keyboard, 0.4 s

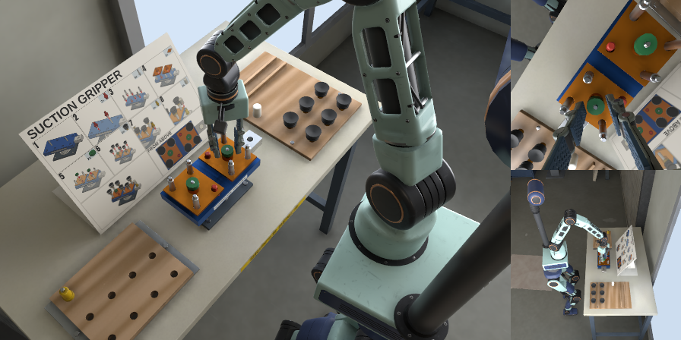R -63 856 666, 0 100 0, -97 0 -24, 38. Base. Camera 1794, 0 82 57, 100 0 0

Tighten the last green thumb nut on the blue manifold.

> e30 x38
